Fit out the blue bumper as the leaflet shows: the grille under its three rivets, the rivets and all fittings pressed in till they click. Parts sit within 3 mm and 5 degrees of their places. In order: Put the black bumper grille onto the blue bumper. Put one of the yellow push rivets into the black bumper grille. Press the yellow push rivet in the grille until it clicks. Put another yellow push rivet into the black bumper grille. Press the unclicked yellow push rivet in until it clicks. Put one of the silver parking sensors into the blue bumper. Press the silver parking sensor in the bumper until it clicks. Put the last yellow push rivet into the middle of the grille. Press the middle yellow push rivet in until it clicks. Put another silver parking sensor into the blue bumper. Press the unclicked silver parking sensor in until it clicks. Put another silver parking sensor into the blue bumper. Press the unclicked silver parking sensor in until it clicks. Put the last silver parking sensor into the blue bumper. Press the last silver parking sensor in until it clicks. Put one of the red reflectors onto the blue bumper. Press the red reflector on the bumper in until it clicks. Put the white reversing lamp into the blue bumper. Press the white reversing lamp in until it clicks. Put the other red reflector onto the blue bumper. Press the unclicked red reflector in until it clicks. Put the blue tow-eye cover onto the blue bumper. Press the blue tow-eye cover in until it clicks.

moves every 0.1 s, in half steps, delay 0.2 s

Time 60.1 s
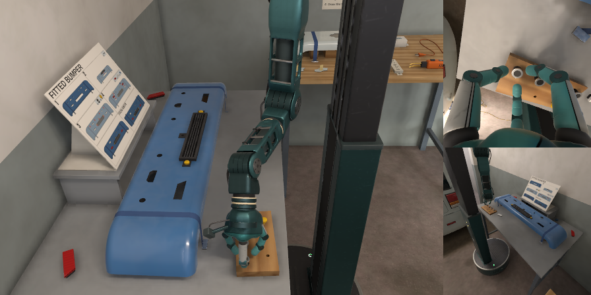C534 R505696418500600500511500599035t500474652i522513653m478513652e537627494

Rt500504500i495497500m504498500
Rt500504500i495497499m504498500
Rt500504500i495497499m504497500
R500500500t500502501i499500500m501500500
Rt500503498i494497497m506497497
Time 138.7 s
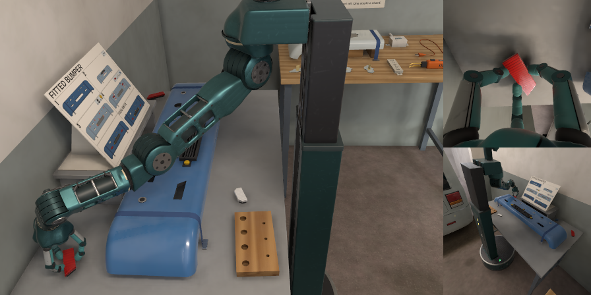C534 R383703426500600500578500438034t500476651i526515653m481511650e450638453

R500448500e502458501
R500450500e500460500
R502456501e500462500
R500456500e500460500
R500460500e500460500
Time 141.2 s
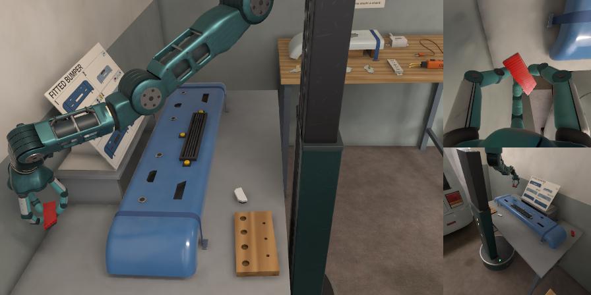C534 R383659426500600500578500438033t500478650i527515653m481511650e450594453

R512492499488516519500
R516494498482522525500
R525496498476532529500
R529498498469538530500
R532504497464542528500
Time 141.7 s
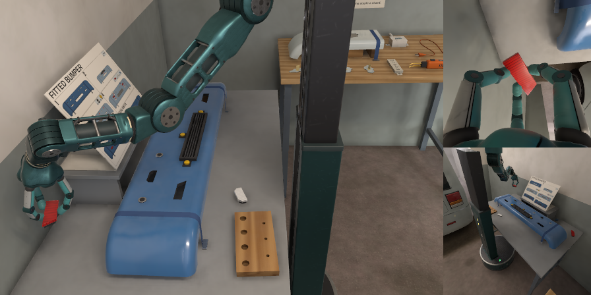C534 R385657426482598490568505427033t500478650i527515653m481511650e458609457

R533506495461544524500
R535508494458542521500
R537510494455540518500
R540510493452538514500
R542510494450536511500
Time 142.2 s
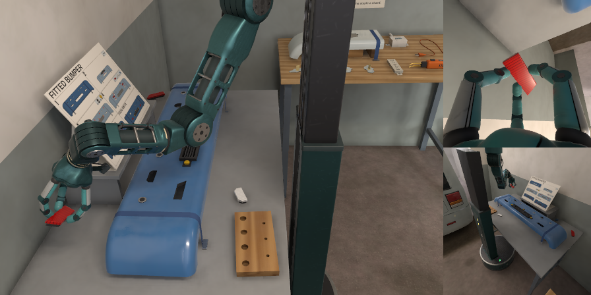C534 R394658424452582469534486407033t500478650i527515653m481511650e474626465

R546510494447534507500
R551510494446532503500
R555510494447530492500
R560508491450528480500
R568506490452528470500
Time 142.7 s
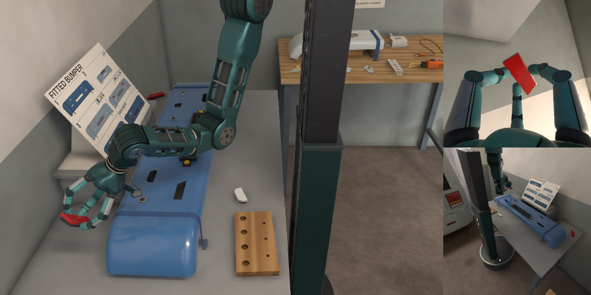C534 R406660422435560454506443418033t500478650i527515653m481511650e489636476

R573506493454526465500
R577502494456526461500
R577498494459526460500
R573496497459524458500
R571492498459522458500
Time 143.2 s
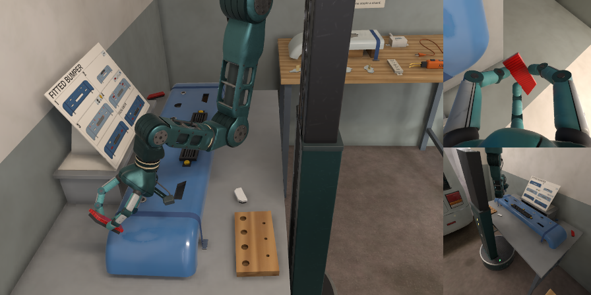C534 R426661420439557446465419453033t500478650i527515653m481511650e498640484

R569488502460524456500
R566484505462526457500
R556484507464524462500
R547486507469522467500
R537492505476520474500
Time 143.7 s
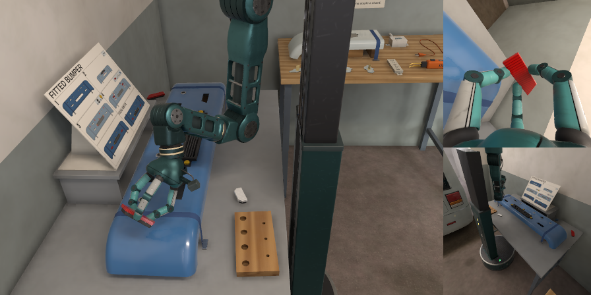C534 R445658421448559438428431494033t500478650i527515653m481511650e506642492

R527500503482516481500
R516508503488510488500
R507512503493504495500
R504508502
hold
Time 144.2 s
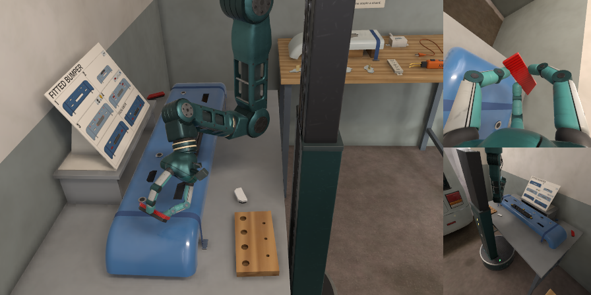C534 R453658422450558436417447517033t500478650i527515653m481511650e514643499

hold
hold
B500500502
B498500506
B496500513
B493500522
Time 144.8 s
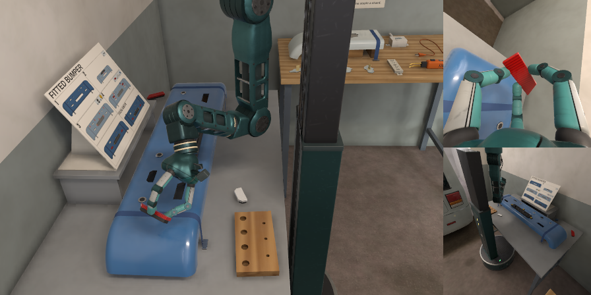C534 R454658422450558435417447517033t500478650i527515653m481511650e515642500

B491500530
B489500536
R503500499 B487499542
R501500498 B485499548
B483499554
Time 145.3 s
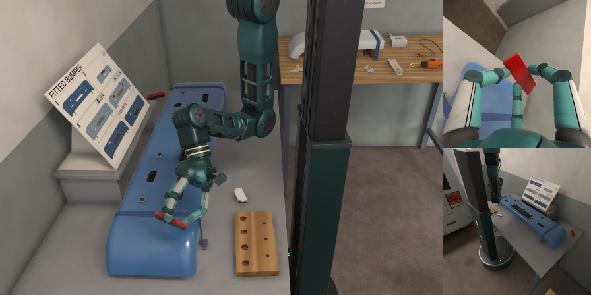C534 R466658415457558431416447509033t500478650i527515653m481511650e519642498

B481499560
B479499565
B478498570
B477498575
R502500501 B476498578
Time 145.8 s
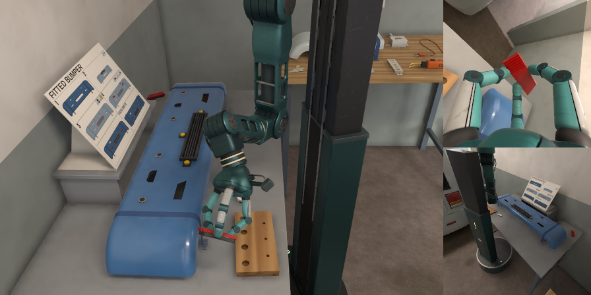C534 R495659402472558423416447491033t500478650i527515653m481511650e528642495

B475498580
B474498583
B473497585
B472497586
B472497585
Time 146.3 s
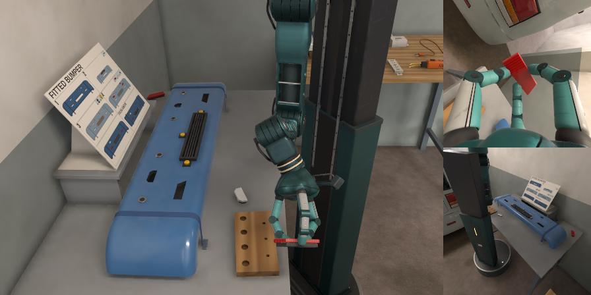C534 R538659396496558419422447467033t500478650i527515653m481511650e542642495

B473497585
B473497583
B473497581
B474497580
B475497576
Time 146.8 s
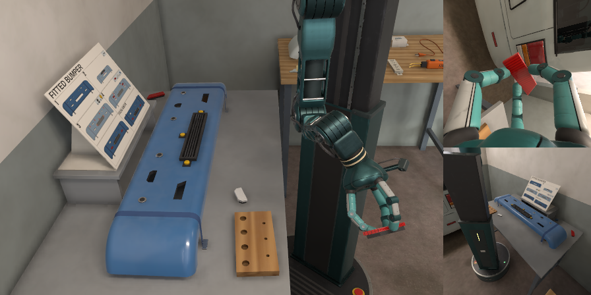C534 R585659404522558422437447443033t500478650i527515653m481511650e557642499

B475498573
B476498569
B478498567
B480498563
B481498557
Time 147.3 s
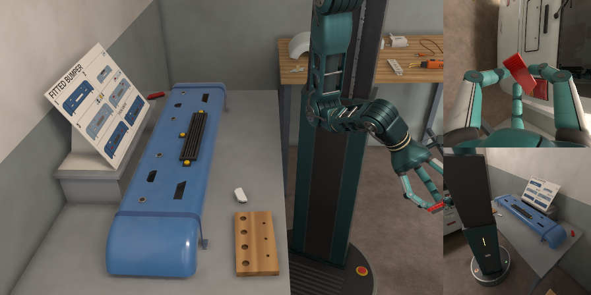C534 R623659424544558431456447428033t500478650i527515653m481511650e569642507

B483498552
R498500499 B485498546
B487498541
B489499534
B491499528
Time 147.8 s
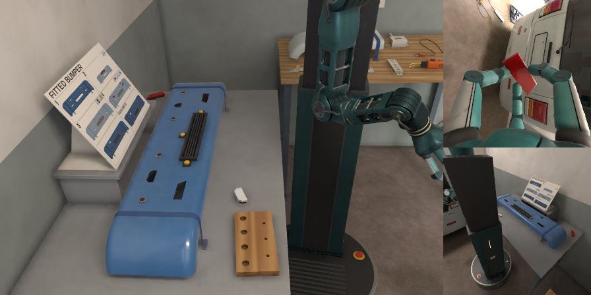C534 R645659444557558441471447420033t500478650i527515653m481511650e576642515

R499500497 B493499522
B495499516
R497500497 B498499509
B498499501
B494499492
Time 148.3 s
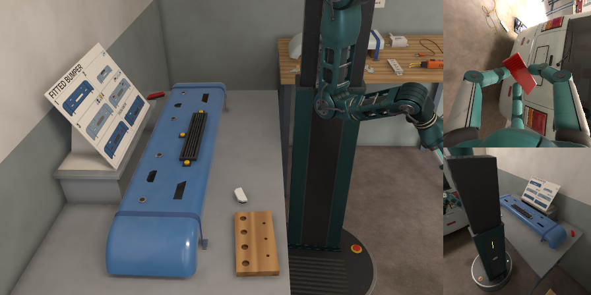C534 R653659453562558446478447418033t500478650i527515653m481511650e579642519

B488499481
R502498505 B482499467
R499498506500500500500 B475500455
B470501443
R499498502 B465502433
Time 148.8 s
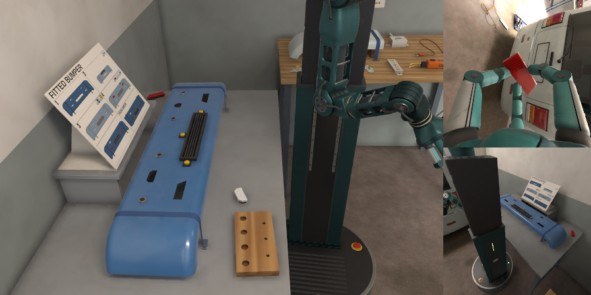C534 R649659455559558444474447419033t500478650i527515653m481511650e579642524

B460502427
R500500500500502500500 B456503422
B454504416
B452505413
B451505414
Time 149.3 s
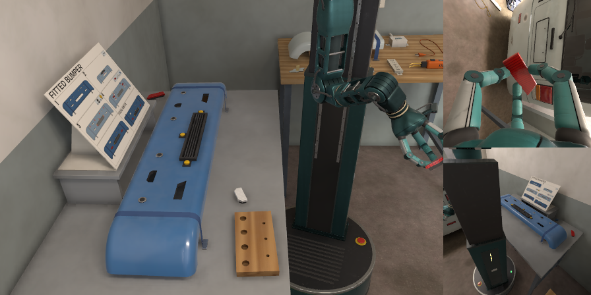C534 R633659462543558431455448428033t500478650i527515653m481511650e581642544

R501500498 B450505416
B451505418
B453505421
B455505427
B458504434
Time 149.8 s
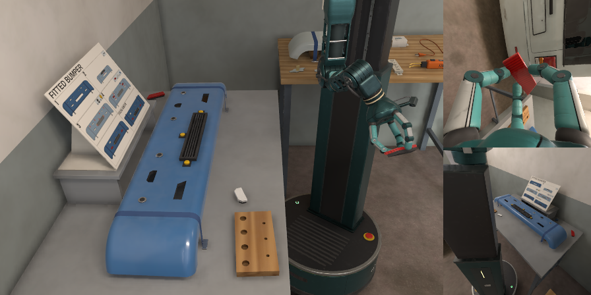C534 R615658477520558421435448445033t500478650i527515653m481511650e590642570

R501500498 B463504442
B468503449
B473503460
R499502497 B478502469
B485502479
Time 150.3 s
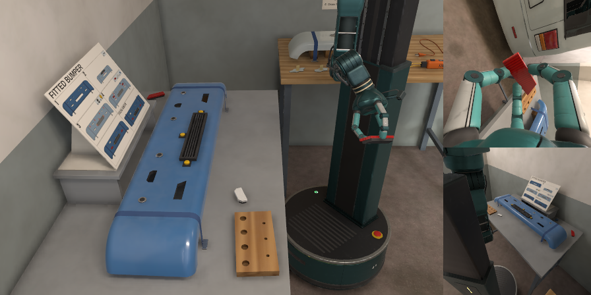C534 R606658490502558418425447461033t500478650i527515653m481511650e604642589

B492502488
R499500497 B499502494
B508502489
R497500497500498500500 B520501476
R495502498 B531501459
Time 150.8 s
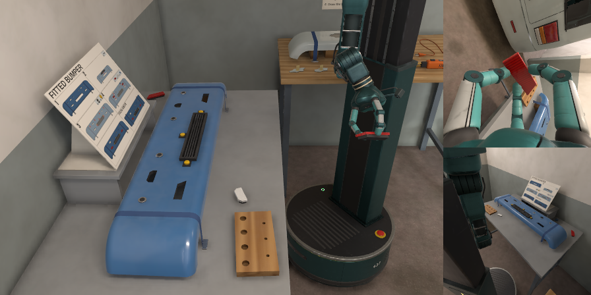C534 R604658495496558419422447466033t500478650i527515653m481511650e609642594

R490502498501500498500 B541499445
B550498434
B557497426
B562496421
B565495417
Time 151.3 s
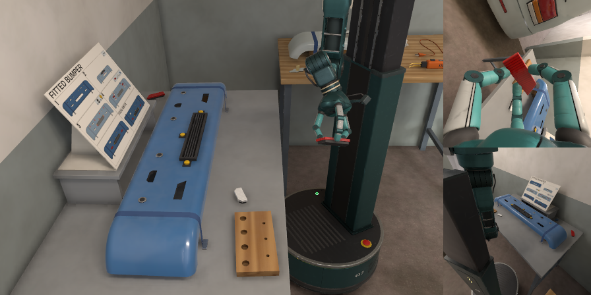C534 R569658490484558420418448478033t500478650i527515653m481511650e592642587

R498500504 B566494418
B564494421
B561494426
B556495434
B550496444
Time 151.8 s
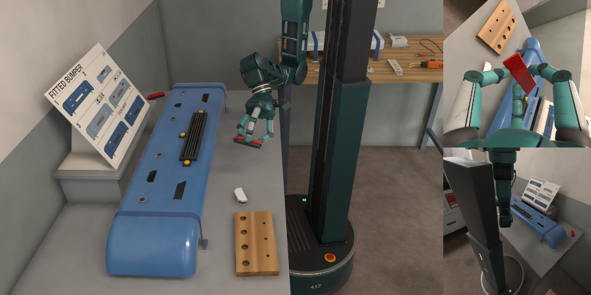C534 R507659496463558428415448502033t500478650i527515653m481511650e558642583

B540496455
B530497467
R507498499 B519498482
R508498497
hold
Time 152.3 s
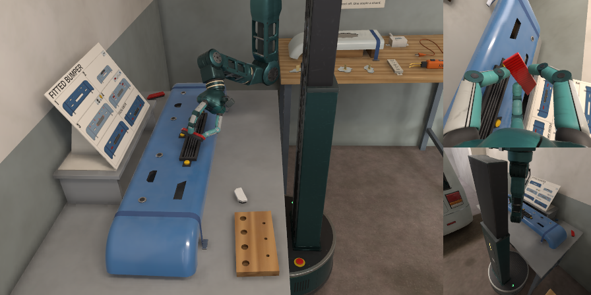C534 R470659510450558436416448518033t500478650i527515653m481511650e534642586

hold
hold
hold
hold
R498496495499502497500 B500500500
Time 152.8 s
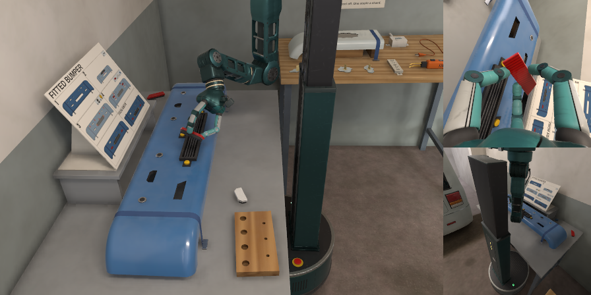C534 R470658509450558436417448518033t500478650i527515653m481511650e532642587

R498490484497506492500
R493498462488512482500
R484512441479518473500
R476518420471524466500
R473516407467526460500
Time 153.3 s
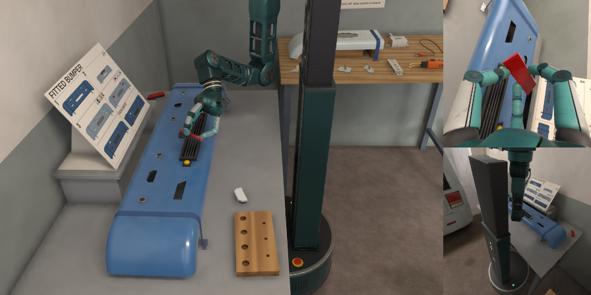C534 R469658503451559436413457526033t500478650i527515653m481511650e529643584

R477510413475528457500
R483502429487526455500
R490498448501524457500
R492496459514522458500
R493496466520522459500
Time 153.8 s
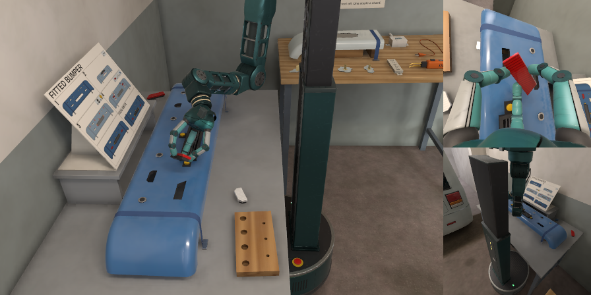C534 R464661482459565436415499553033t500478650i527515653m481511650e519641574

R493498466522524459500
R494500465527528459500
R494502465528530460500
R493504466532530462500
R494506469535530465500
